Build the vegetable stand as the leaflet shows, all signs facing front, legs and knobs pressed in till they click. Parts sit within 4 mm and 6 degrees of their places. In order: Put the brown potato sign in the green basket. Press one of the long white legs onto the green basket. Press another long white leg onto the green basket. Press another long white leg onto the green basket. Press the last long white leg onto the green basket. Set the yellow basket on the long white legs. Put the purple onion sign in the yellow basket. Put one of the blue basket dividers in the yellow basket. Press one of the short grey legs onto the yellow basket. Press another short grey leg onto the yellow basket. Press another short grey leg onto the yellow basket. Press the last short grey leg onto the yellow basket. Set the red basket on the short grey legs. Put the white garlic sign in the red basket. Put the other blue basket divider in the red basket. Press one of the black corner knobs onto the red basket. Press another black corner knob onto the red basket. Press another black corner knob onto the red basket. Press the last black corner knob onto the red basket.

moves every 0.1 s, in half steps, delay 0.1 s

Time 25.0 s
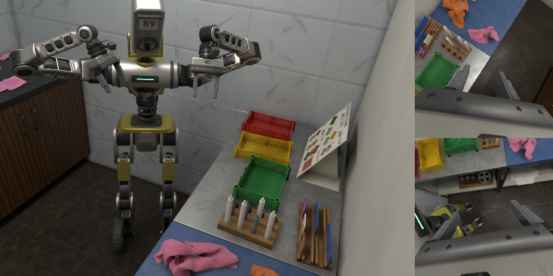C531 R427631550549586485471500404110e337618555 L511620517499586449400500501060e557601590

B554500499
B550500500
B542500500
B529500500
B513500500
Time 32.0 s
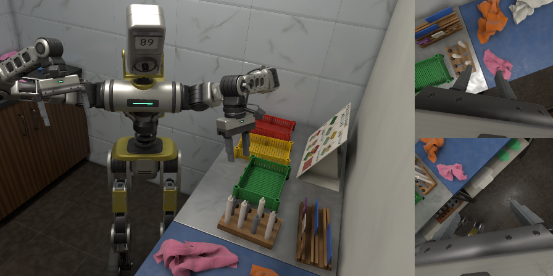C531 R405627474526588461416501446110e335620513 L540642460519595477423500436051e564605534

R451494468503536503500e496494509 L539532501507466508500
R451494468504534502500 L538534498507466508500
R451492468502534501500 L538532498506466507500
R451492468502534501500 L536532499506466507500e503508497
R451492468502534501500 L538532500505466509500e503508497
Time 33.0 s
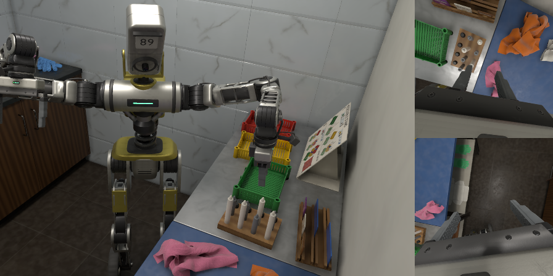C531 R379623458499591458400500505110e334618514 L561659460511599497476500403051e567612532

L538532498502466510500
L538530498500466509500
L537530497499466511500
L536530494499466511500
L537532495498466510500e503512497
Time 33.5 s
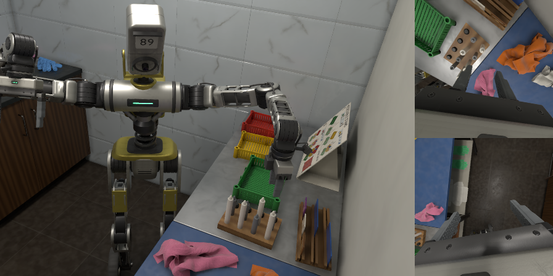C531 R379623458498591458400500505110e335618515 L572669459500600500512500401051e568618530

L537532495498466510500
L537530495498466510500
L536530494496466509500
L538530493496464509500
L538530493496464509500
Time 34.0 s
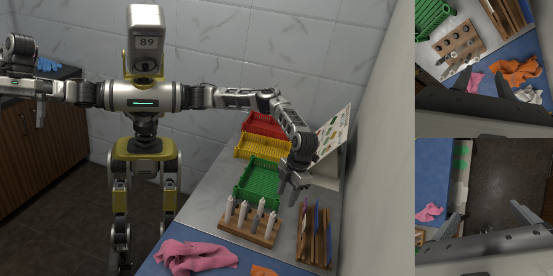C531 R379623458498591458400500505110e335618515 L582677457491600496545500410051e569623530

L536530493494466508500
L538530493494466508500
L538532493492466507500
L536532493492466507500
L538530493492466507500
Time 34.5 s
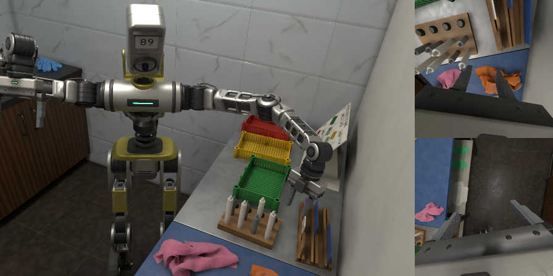C531 R379623458498591458400500505110e335618515 L593686456486598486571500430051e570629529

L539530492493466506500
L539532492491466505500e500514496
L537534491491466505500
L535536492491466505500
L528540493489468504500
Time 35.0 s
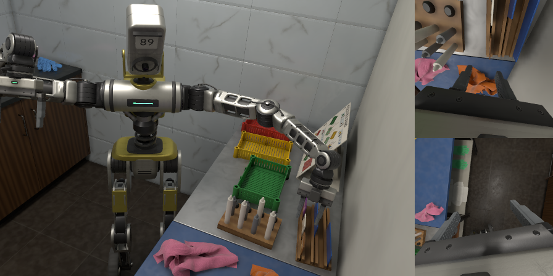C531 R379623458498591458400500505110e335618515 L603695453487596474590500457051e570635527

L518546495492472503500
R500500500 L506548496495478502500
L501532498496488500500
L500510500
hold
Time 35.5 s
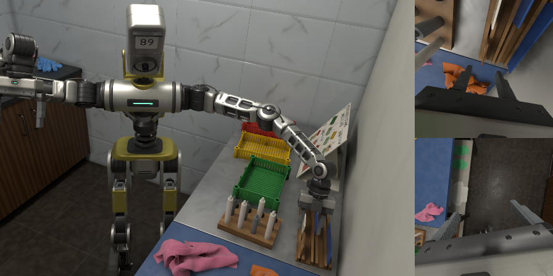C531 R379623458498591458400500505110e335618514 L606704453491594467596500473051e572639530

hold
L498524499502502501473
L496548498
L496554498
L498546499
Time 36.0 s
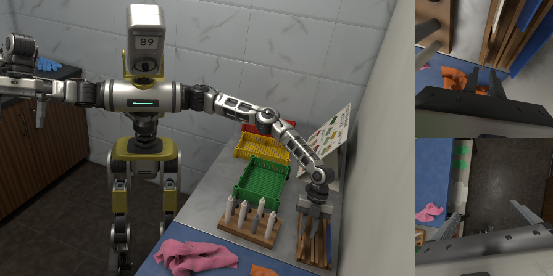C531 R379623458498591458400500505110e335618514 L605712452490594468596500472024e571643528

L497536501
L497526501
L498512499
hold
L500500500
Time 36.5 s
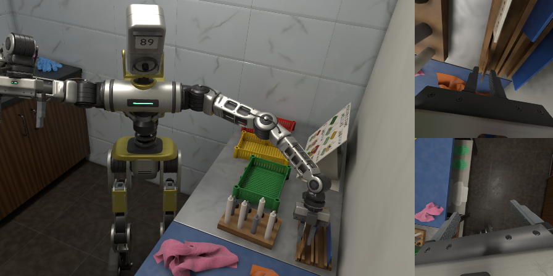C531 R379623458498591458400500505110e335618514 L605718452490594468596500472024e570646527

L500500500500500500476
hold
L500500500
hold
hold
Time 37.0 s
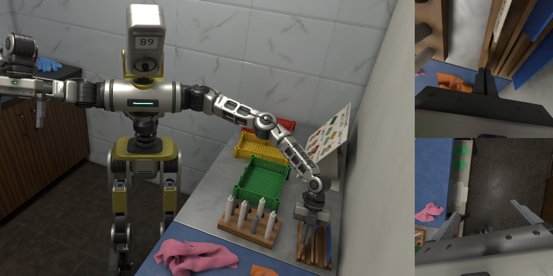C531 R379623458498591458400500505110e335618514 L604718452490594468596500472003e570646527

hold
L500472500500504500500
L496440500500508500500e509464509
Re498494504 L476422495500520500500e508452512
L451418491500530500500e508454510
L435420488500536500500e506458511
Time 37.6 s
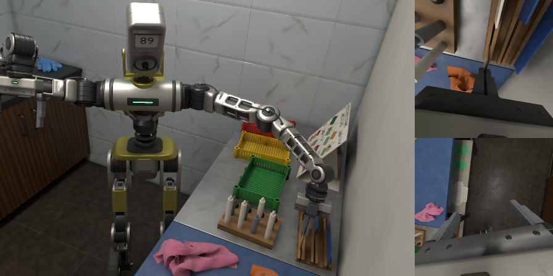C531 R379624458498591458400500505110e334618515 L599703451486594469591500458003e572637529

L427422486500536500500
L419432489500536500500
L411440492500538500500
L406450499502538501500
L401458505501536503500e498476504
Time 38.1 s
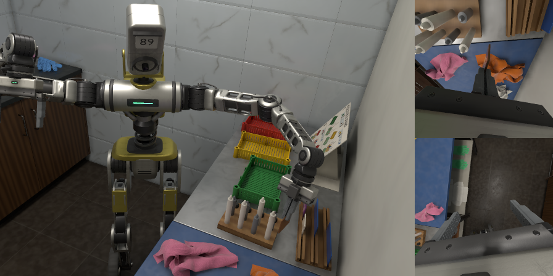C531 R379623458498591458400500505110e334618515 L576685449477594476571500429003e572629532

L397470512499536502500e500478509
L396478516500536500500
L396488520502536501500
L394494524501534503500
L397504532499524502500e501494503
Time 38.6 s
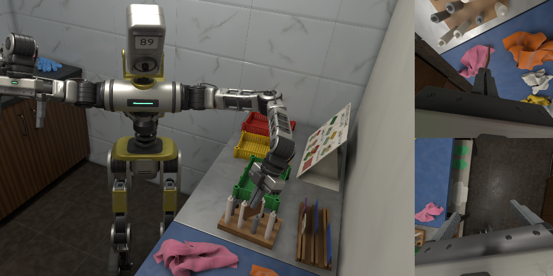C531 R379623458498591458400500505110e334618515 L547679453470594486543500410003e572625533

L400510535500514500500e501490507
L405520540e503496508
L409530544e502500505
L414536548e501500503
L418536548
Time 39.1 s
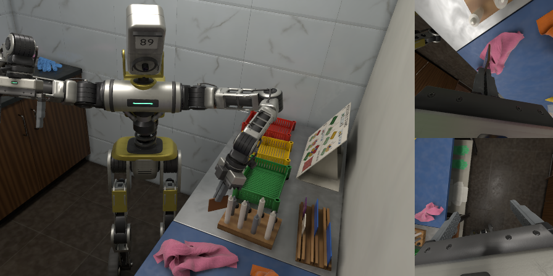C531 R379624458498591458400500505110e334618515 L523685463469594487537500407003e572624534

L427534543
L441530537
L468518521
L490506507
hold
